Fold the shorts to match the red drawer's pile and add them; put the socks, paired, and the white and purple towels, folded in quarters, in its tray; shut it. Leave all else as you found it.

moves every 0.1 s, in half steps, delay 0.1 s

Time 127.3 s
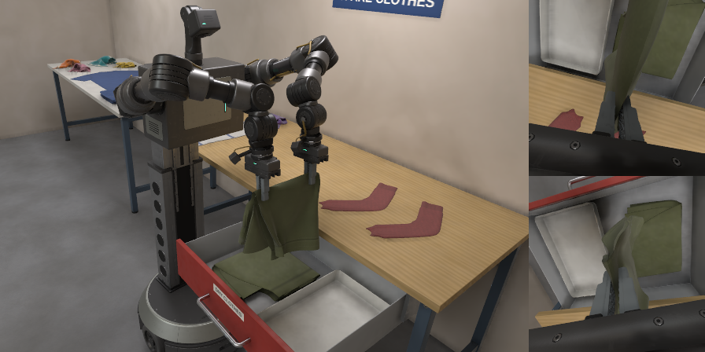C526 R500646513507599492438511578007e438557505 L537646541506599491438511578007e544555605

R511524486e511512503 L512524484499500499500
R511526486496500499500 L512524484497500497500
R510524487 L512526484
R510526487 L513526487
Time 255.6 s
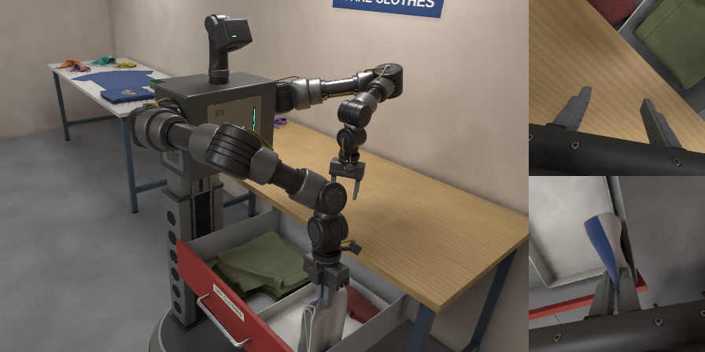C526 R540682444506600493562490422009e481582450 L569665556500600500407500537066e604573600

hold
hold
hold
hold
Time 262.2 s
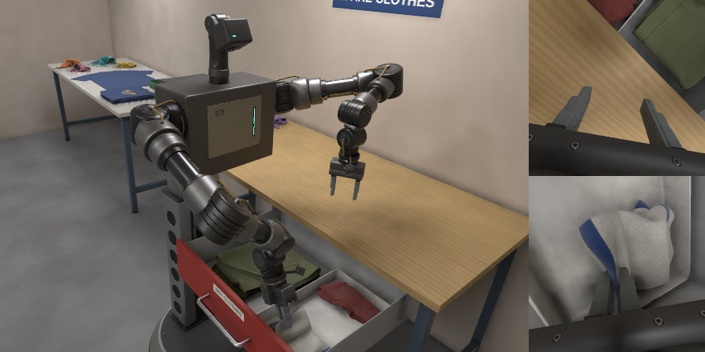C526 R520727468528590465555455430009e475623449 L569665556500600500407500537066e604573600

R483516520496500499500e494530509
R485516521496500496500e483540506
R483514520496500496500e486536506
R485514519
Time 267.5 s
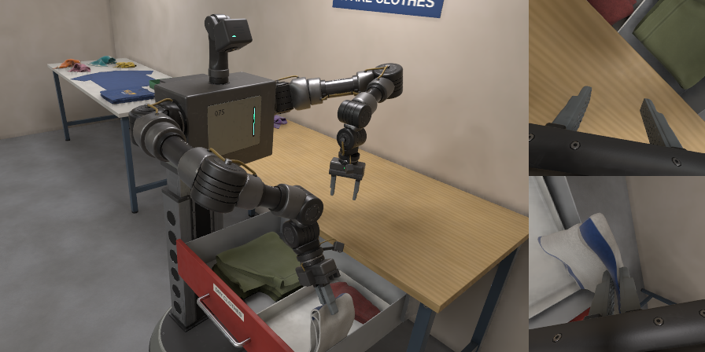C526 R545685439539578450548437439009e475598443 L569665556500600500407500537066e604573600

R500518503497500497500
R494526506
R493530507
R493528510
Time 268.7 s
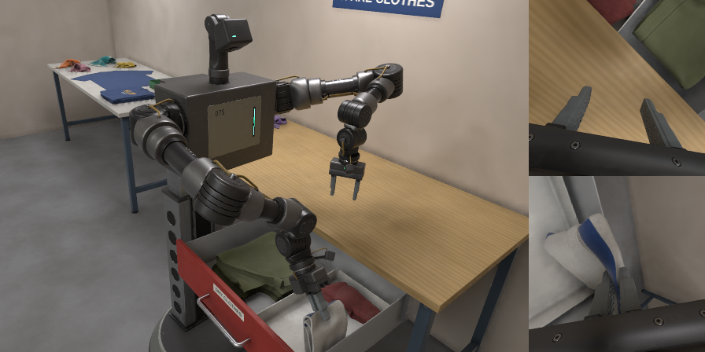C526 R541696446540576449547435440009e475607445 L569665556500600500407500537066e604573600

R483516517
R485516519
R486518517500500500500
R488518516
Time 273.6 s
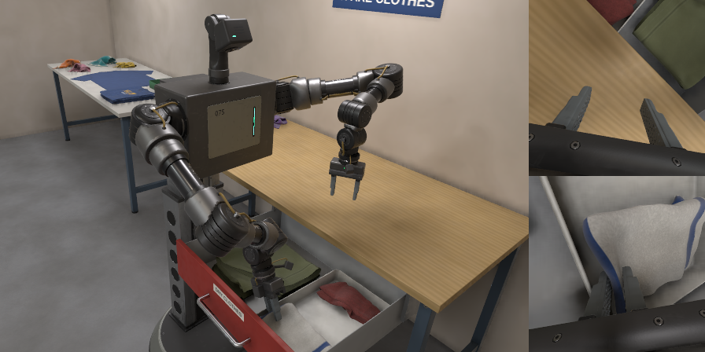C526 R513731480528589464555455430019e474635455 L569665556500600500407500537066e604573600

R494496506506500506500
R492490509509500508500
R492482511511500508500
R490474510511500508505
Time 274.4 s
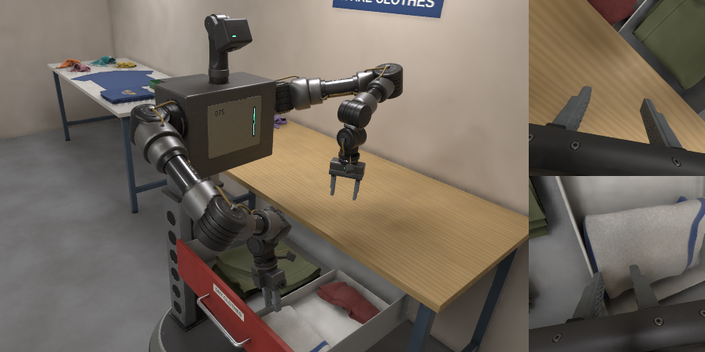C526 R510722483518596477559470425035e474628450 L569665556500600500407500537066e604573600

R497426503511500508500e517416483
R499426501510500510504e518410487
R503430500511508508500e511422491
R508436494511516508504
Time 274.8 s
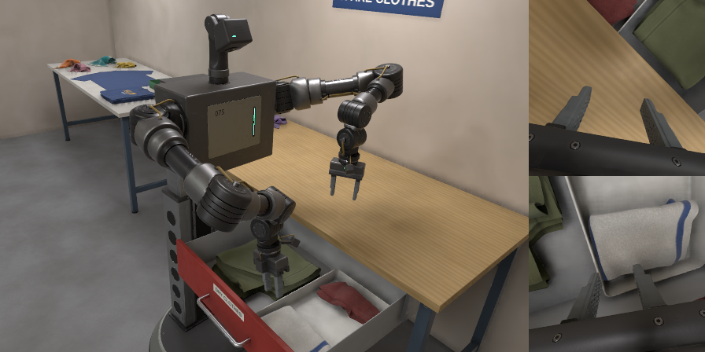C526 R510707483513598484560480423043e477612447 L569665556500600500407500537066e604573600

R517438486513520507500
R525440480513520507504e491442486
R532440473513522507500e496444493
R539440468511522508504e496450493
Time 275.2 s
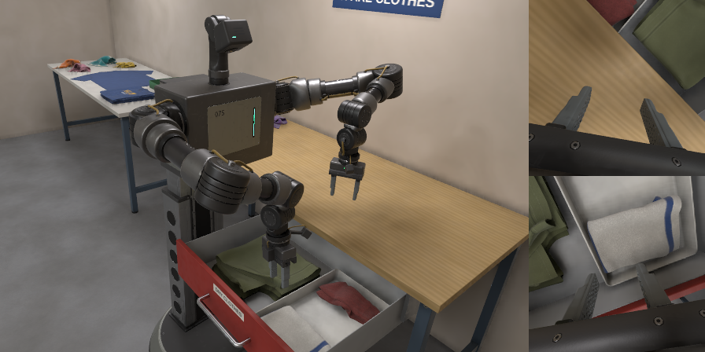C526 R514694480506599492549490414051e476599444 L569665556500600500407500537066e604573600

R548440463513520507500e496456499
R546448461513518507500e503456506
R529466476507512504500e503468503
Re504486504
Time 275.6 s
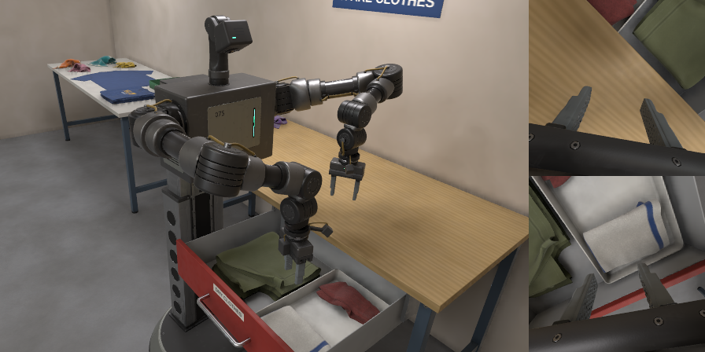C526 R523682472500600500537500407055e475589444 L569665556500600500407500537066e604573600

R500502500
hold
hold
B496500500
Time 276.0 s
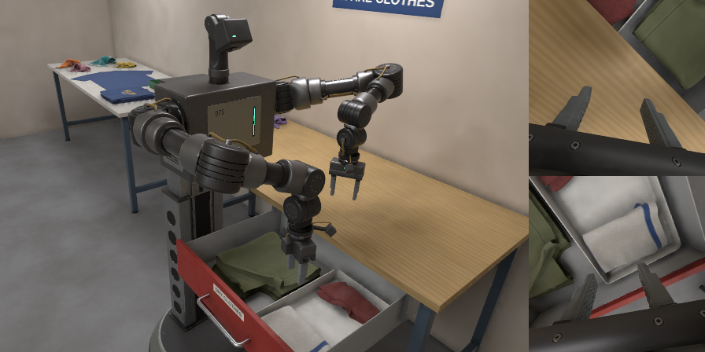C526 R523682472500600500536500407055e475588444 L569665556500600500407500537066e604573600

B487500501
B477500503
B469500504
B460500505
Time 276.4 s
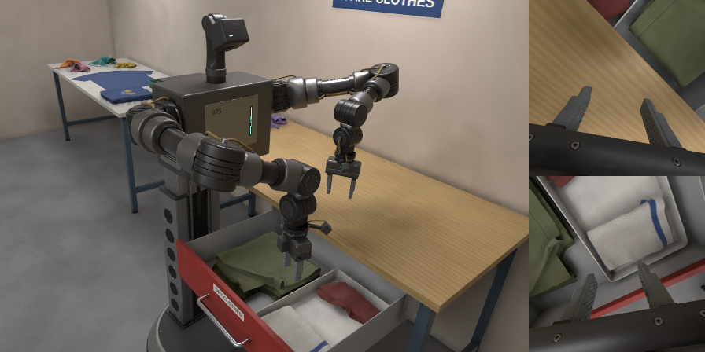C526 R520682477500600500537500407055e472588448 L565665561500600500407500537066e601573604

B453500506
B445500507
B440500507
B436499508
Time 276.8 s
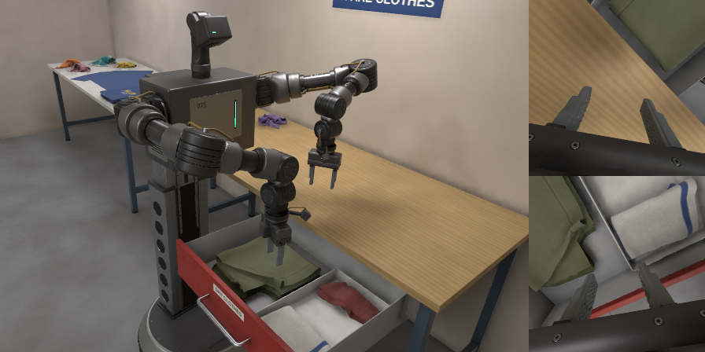C526 R504682496500600500538500408055e457588467 L548665581500600500406500535066e582573626

B433499509
B431499507
B429500506
B429500508
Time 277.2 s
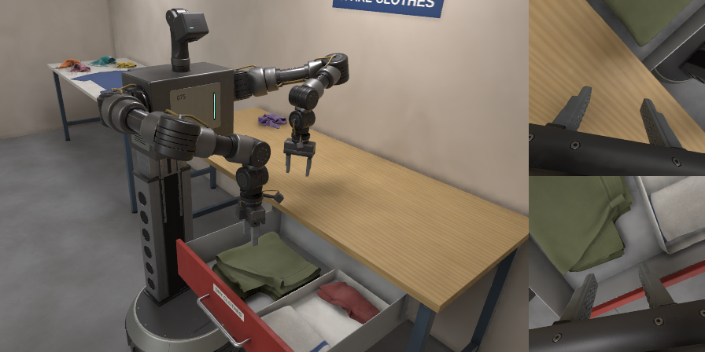C526 R488682516500600500541500409055e444588483 L530665602500600500406500533066e566573644

B431499509
B435499509
B439500506
B443500505
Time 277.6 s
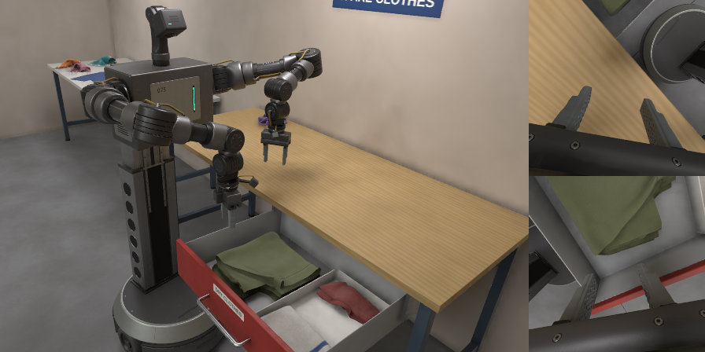C526 R469681537500600500543500410055e426588503 L509665625500600500405500531066e544573668

B449500507
B457500506
B466500504
B474500503
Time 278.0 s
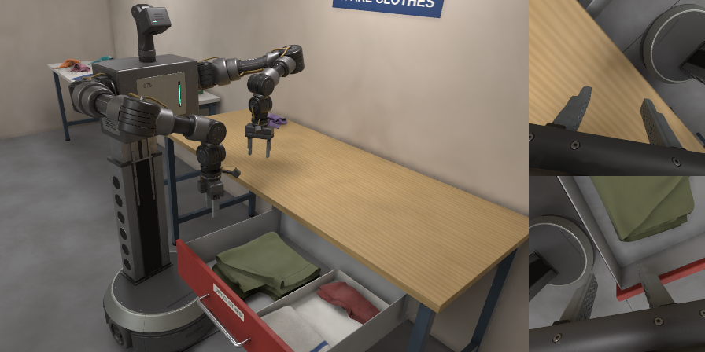C526 R455681552501600500544499410055e412588519 L494664640500600500404500529066e527573685

B483500502
hold
B499500503
B501500509
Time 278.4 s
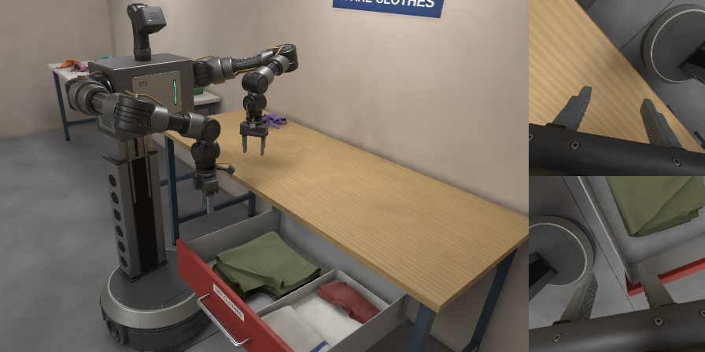C526 R452682556501600500545499410055e407588524 L489665645500600500404500529066e521573691

B500500516
B500500522
B500500529
R500498503 B500500535
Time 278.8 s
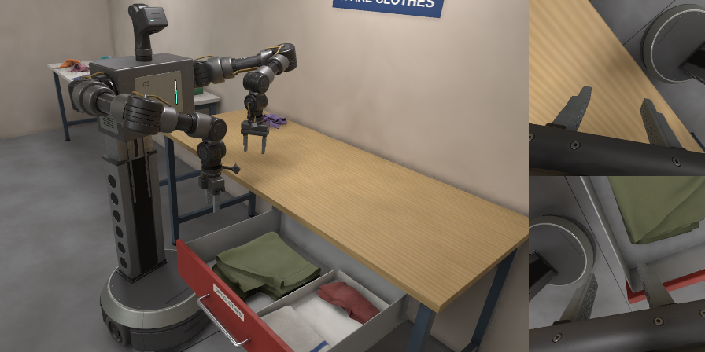C526 R457682560500600500549500413055e412588525 L490665650500600500403500524066e519573697

L501500502 B500500541
B500500547
B500500554
B500500558
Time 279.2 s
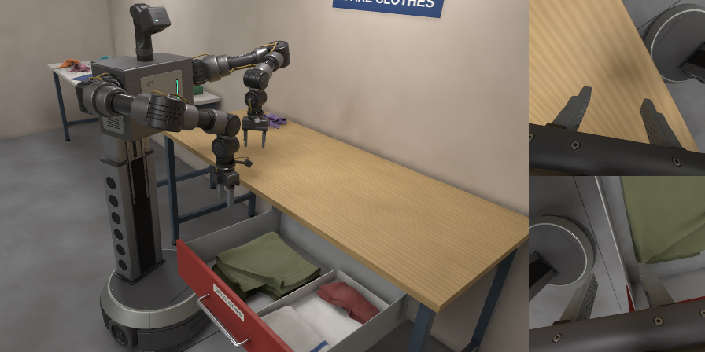C526 R468682572500600500560500420055e427588531 L490665666500600500401500511066e513573714

B500500563
R501500502 L498500501 B500500568
R501500502 B500500572
B500500576
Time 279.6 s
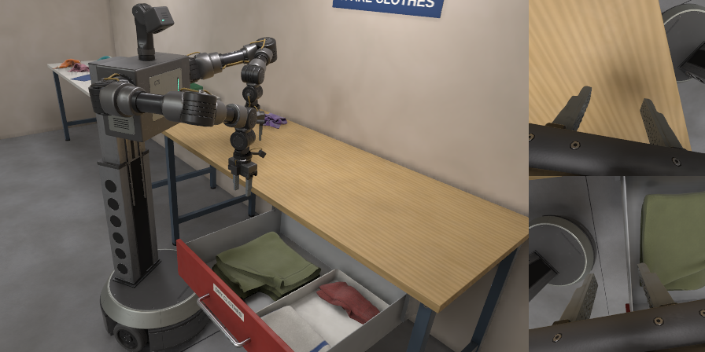C526 R482682592500600500574500433055e449588543 L485665688500600500400500492066e499573739

B500500579
B500500580
B500500583
B500500586
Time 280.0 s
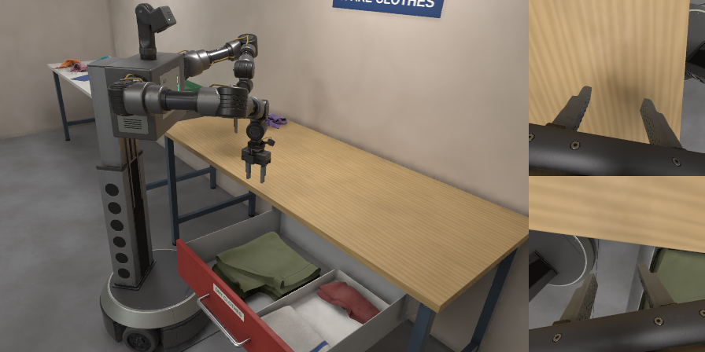C526 R494682620500600500588500452055e472588564 L474665714500600500405500469066e477573766

B500500585
B500500586
B500500588
B500500585
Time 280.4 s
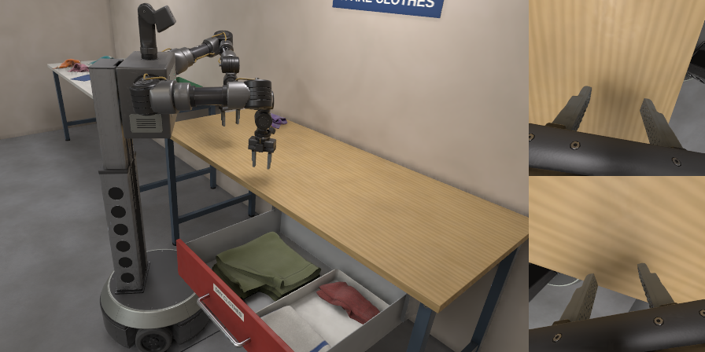C526 R499682652500600500597500476055e492588593 L456665738500600500416500446066e444573789

B500500585
B500500583
B500500581
B500500580
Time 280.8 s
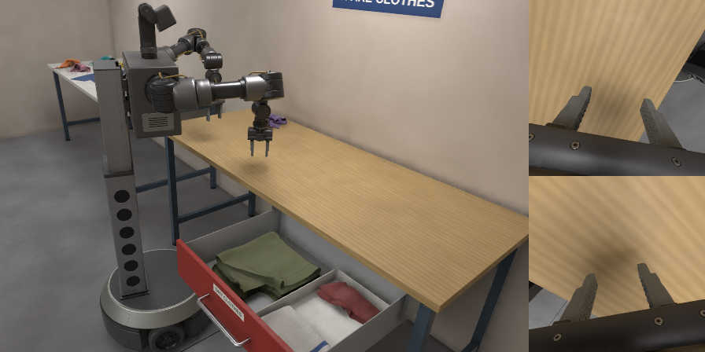C526 R494682687500600500600500504055e505588632 L429665757500600500434500424066e400573805

B500500576
B500500571
B500500567
B500500563
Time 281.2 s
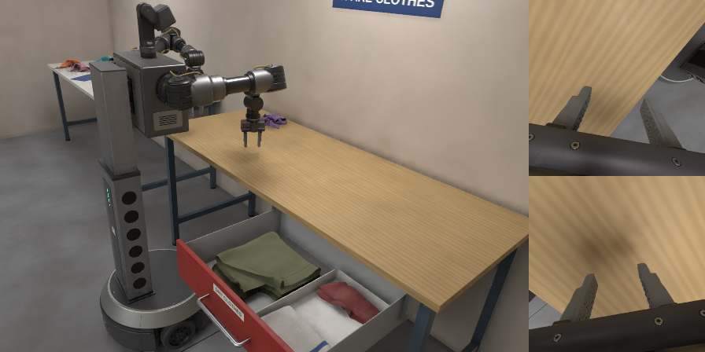C526 R486682710500600500597500523055e507588655 L408665767500600500450500413066e374573807

B500500559
B500500554
B500500547
R501500499 B500500541
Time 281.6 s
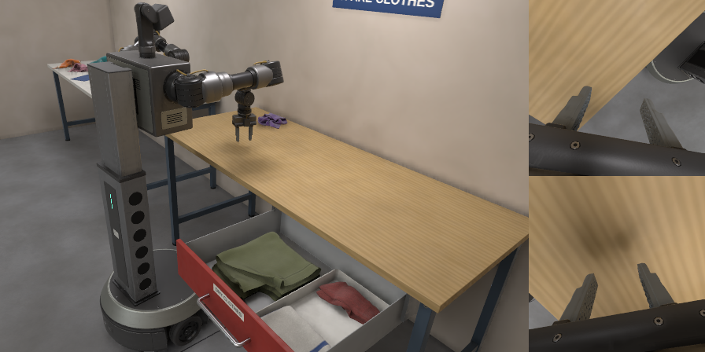C526 R475682728500600500592500539055e504588678 L389665771500600500465500406066e347573805

B500500535
B500500530
L503500500 B500500523
R500500497 B500500516
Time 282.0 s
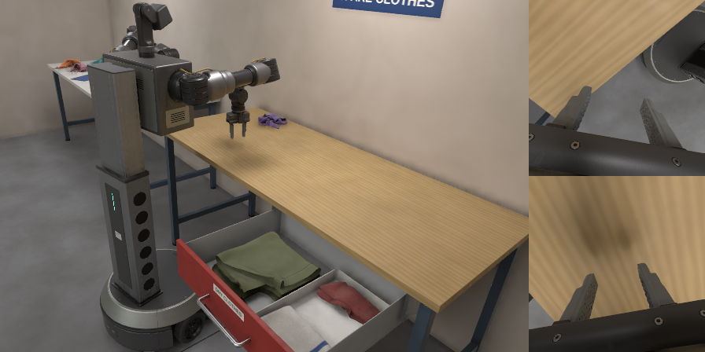C526 R467682738500600500588500548055e501588693 L377665772500600500475500403066e331573801

B500500509
R503500498 B502500503
L503498498 B510500500
B524500499
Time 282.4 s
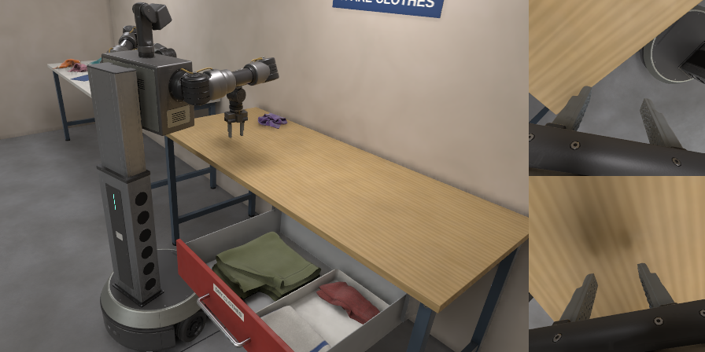C526 R465682740500600500587500550055e500588697 L375665772500600500477500403066e326573800

L504502505 B538500500
B550500500
B557500500
B561500500
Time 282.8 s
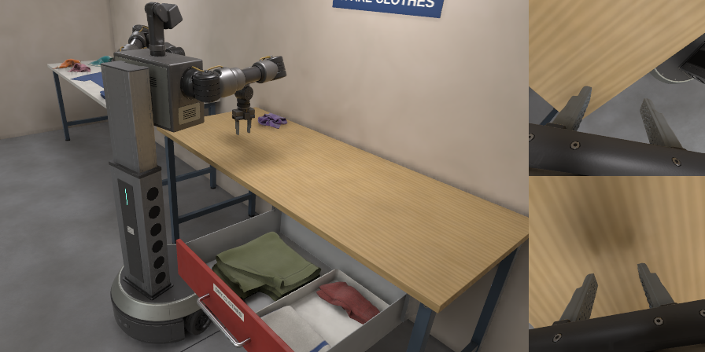C526 R476682754500600500587500550055e509588708 L385665786500600500477500403066e335573812

B560500500
B555500500
B548500500
B537500500
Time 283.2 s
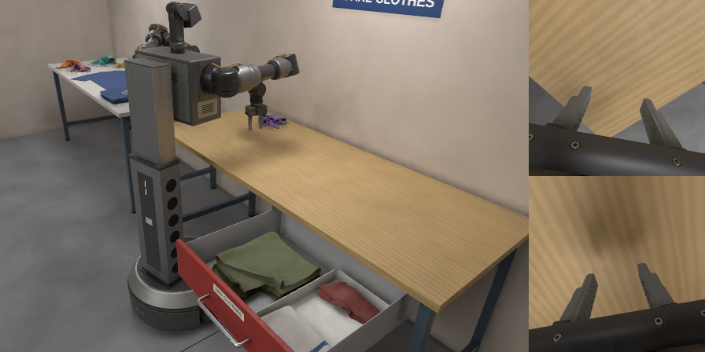C526 R491682774500600500587500550055e524588728 L401665806500600500477500403066e351573832

B524500500
B510500500
hold
hold
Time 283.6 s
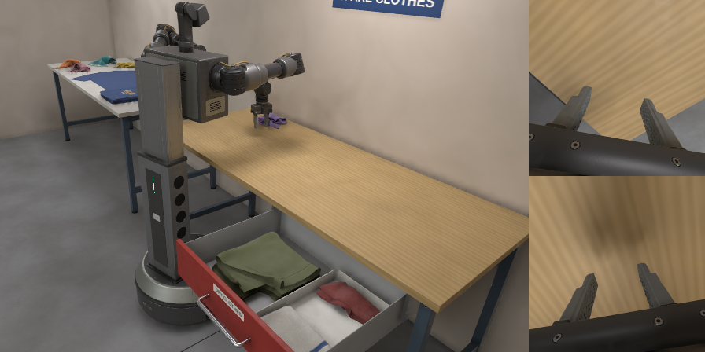C526 R497682781500600500587500550055e531588737 L406665813500600500477500403066e357573841

hold
hold
hold
hold
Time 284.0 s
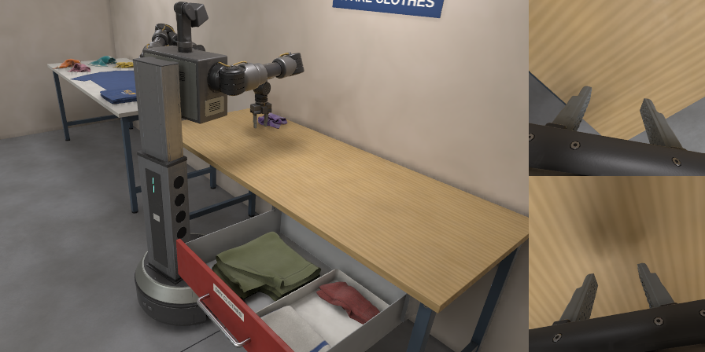C526 R496682780500600500587500550055e531588737 L406665813500600500477500403066e357573840

hold
hold
hold
R501500502500502500500 L504500502
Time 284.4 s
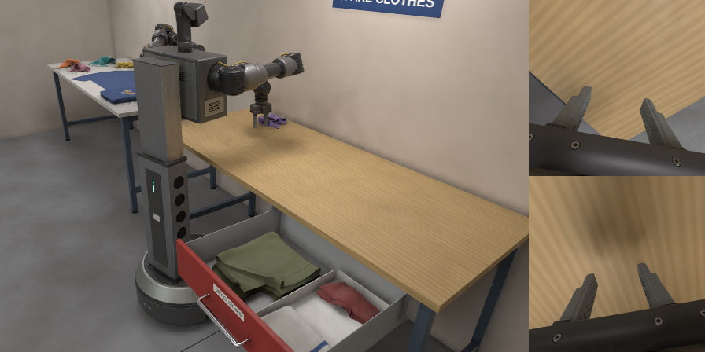C526 R496682780500600500587500550055e531588737 L406665812500600500477500403066e357573840

R507494502500516500500 L514500509e512488499
R512486503500532500500e502484496 L528498517e522478496
R515482504500538500500e500474497 L534498519500498500500e528482497
R515484504500540500500e504482495 L536500521
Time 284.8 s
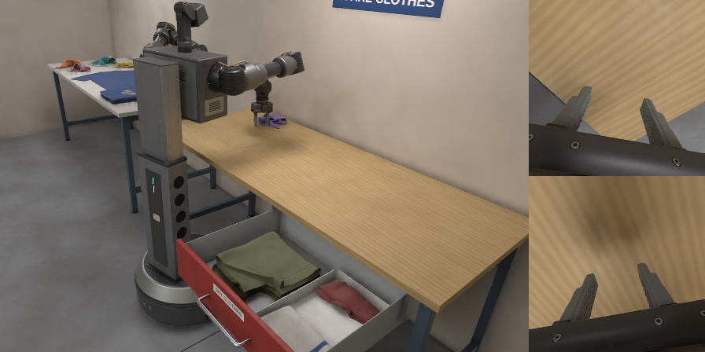C526 R498680780500600500593500537055e531586736 L409665815500600500478500403066e360571840

R515484506500540500500e504488495 L536500521500498500500
R513486508500540500500 L536500521
R514484509500540500500 L536498521
R516484508500540500500e500486497 L537498519500498500500
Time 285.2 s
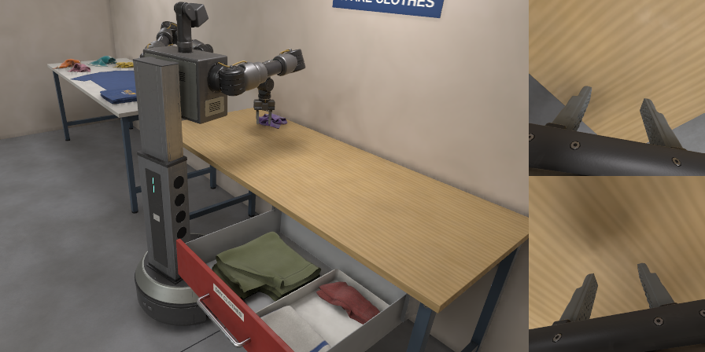C526 R501676782500600500600500505055e532583735 L418665820500600500479500402066e367570840

R516486508500540500500e496478501 L537500519
R514486509500540500500e497482500 L537500519
R516488511500540500500 L537500519502498499500
R516490511500540500500 L537500519
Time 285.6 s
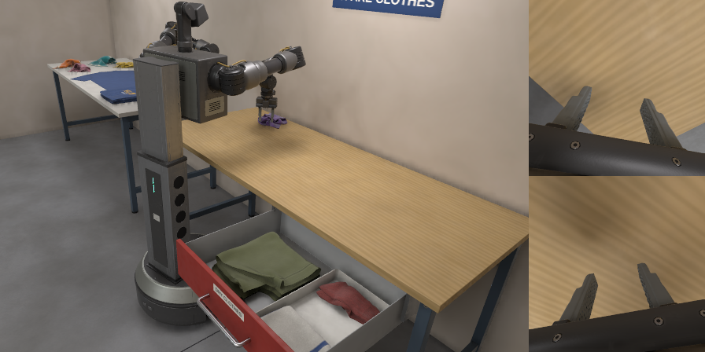C526 R504674784500600500598500479055e532580735 L425665823500600500480500402066e371570839

R516492511500538500500 L539500518500498500500
R516494511500540500500e495494504 L539500518500498500500
R515496514500540500500e494482502 L539500518
R515496514500540500500 L540498520
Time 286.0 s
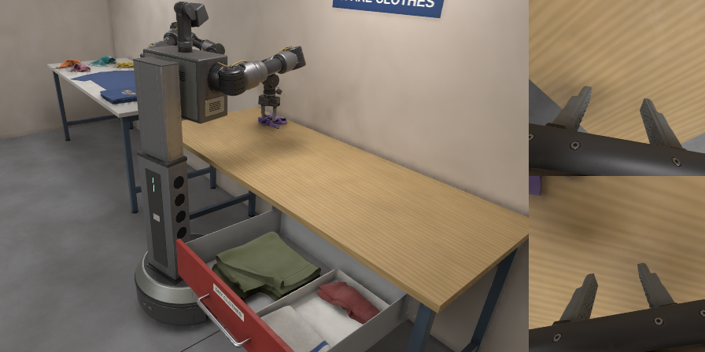C526 R507672786500600500588500452055e532580735 L433665827500600500481500402066e378571839

R515498514502538499500 L539498518500498500500
R515500514503538500500 L540500517500496500500
R516500515504538499500 L540500517502494499500
R518500517504538499500 L542500516
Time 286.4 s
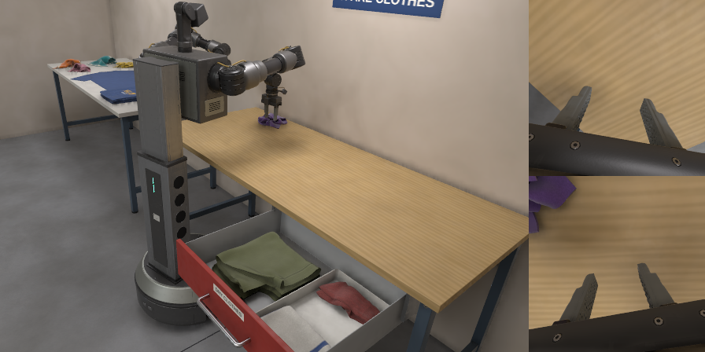C526 R511672789500600501571501430055e531580735 L441665831499600500483500401066e385571837

R516500518504538499500 L540500517500496500500e539498488
R516500518504538499500 L539502515500496500500
R516500518504536499500 L542502516500496500500
R516500521506538498500 L544502515502494499500
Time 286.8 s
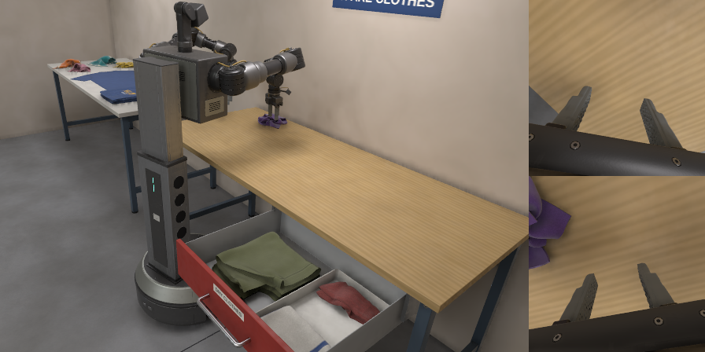C526 R514672793501600504549503413055e532582736 L450665834499600500486500401066e393572835

R517500522506538498500e490500510 L544502515
R517500522504538499500e487488510 L544502515502496499500
R515498524504538499500 L544502515500496500500
R515498524504538499500 L544502512500494500500
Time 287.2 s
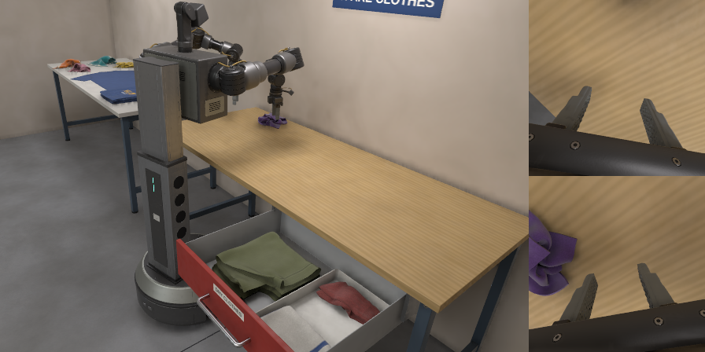C526 R518672797504600507523506403055e530582737 L459665837500600500490500401066e401573832

R515500524504538499500 L544502512
R518500524504538499500 L545504513500496500500
R518500527504538499500 L545502513500496500500
R518500527504538499500 L545502513502496499500
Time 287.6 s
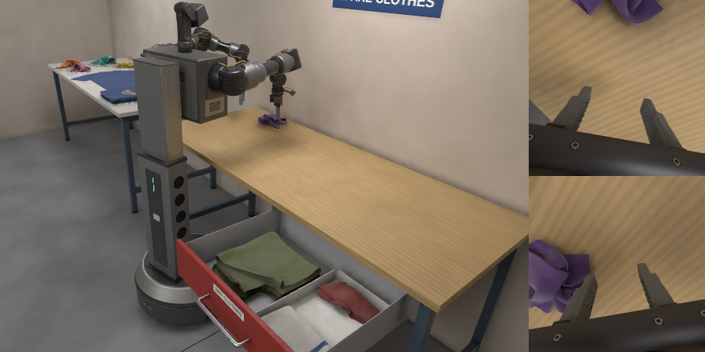C526 R521672803506599508496509400055e528584740 L469666840499600500493500400066e411576828

R515500526503538498500 L546504511502496499500
R516498528505540496500 L548504511500494500500
R516498528506538498500 L547504512
R517500525504536499500e476506518 L544504509502496499500
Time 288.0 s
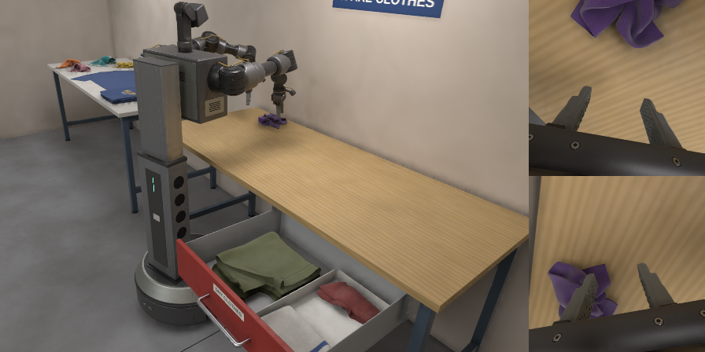C526 R525672808510599509468512406055e523586743 L478667843499600499496499400066e422579820

R509500516503522500500e481500514 L529502505
Re491496504
hold
R499500498
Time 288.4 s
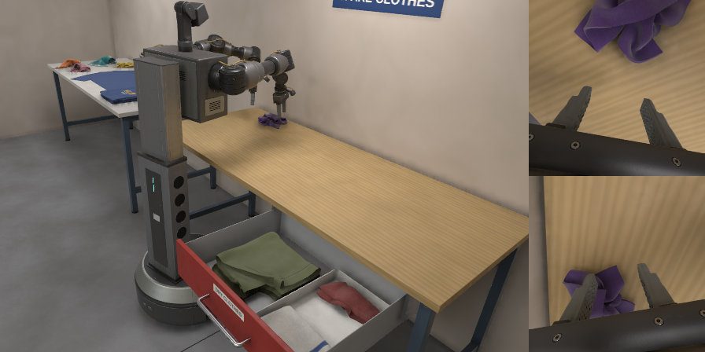C526 R526673811511599509456513411055e520587746 L483668843500600500498500400066e430584814

hold
hold
hold
hold
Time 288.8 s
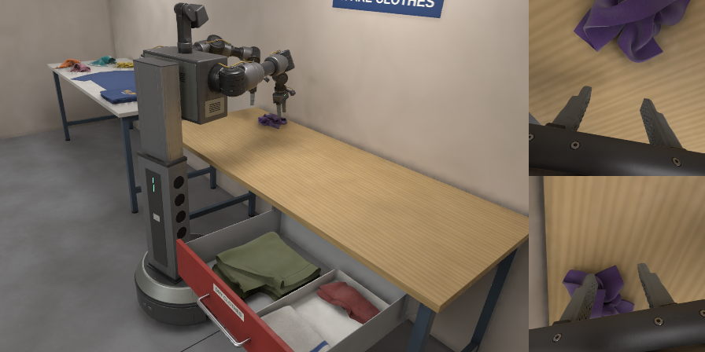C526 R527672811511599509456513411055e520587746 L483667844500600500498500400066e429583814

L502500499
hold
hold
R500500500
hold
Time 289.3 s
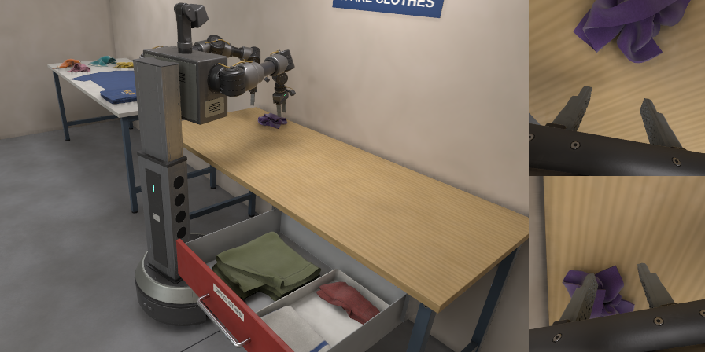C526 R527672811511599509456513411055e520587746 L483667843500600500498500400066e430583814

R498502504501506502500
R497508510502516506500
R495512514500524510503
R494516515501528512500
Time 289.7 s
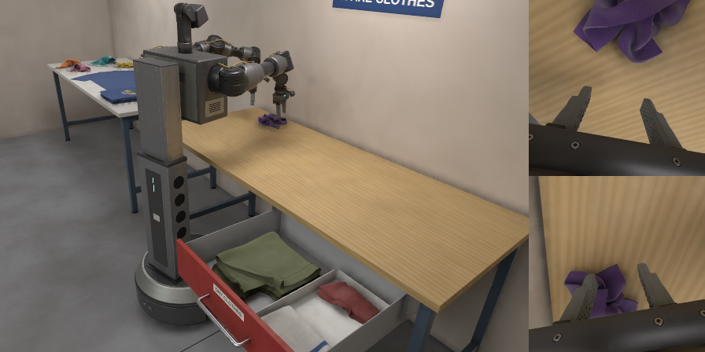C526 R526673813508599509447512416057e518589748 L483667843500600500498500400066e430583814

R494518515503528510500
R495518514504528512500
R494520512502526513503 L499498498
R494524512501526512500
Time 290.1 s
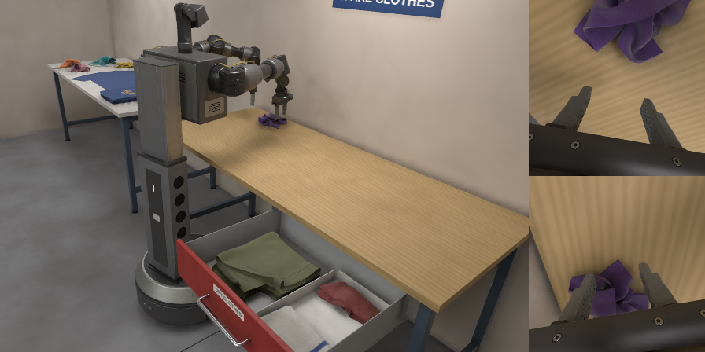C526 R525677815502599510432509427061e515593749 L483667844500600500498500400066e430583814

R492526513503526510500
R492526513503528510500
R494526512503528510503
R491528512501526512500
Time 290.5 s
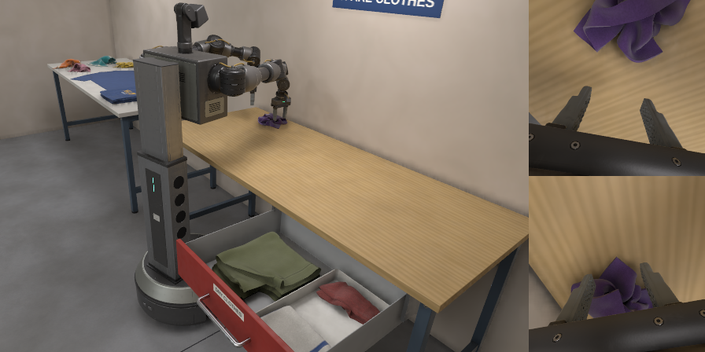C526 R524682818496599511419504442064e511599752 L483667844500600500498500400066e429583814

R490532510502520509500
R491536512 L500500500
R493540510
R493538510500500500500
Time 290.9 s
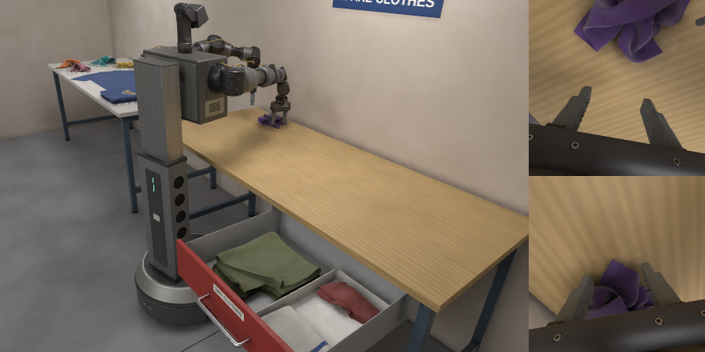C526 R522689820493599513413500451064e503606755 L483667843500600500498500400066e430583814

R495530506
R496522505
R498516504e503506498
R498512501
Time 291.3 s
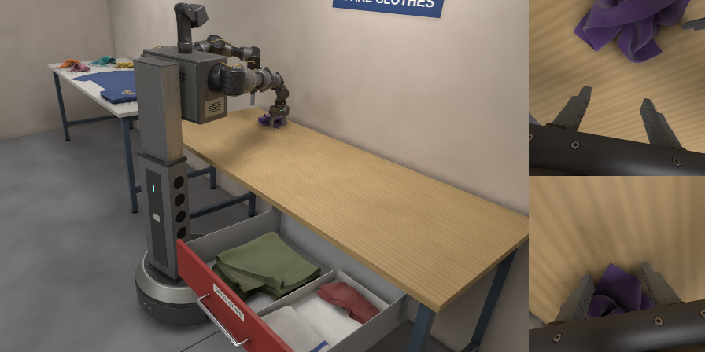C526 R521695822493599512413499451064e499611756 L483667843500600500498500400066e430583814

R500508500
R498506501
R498504501
hold
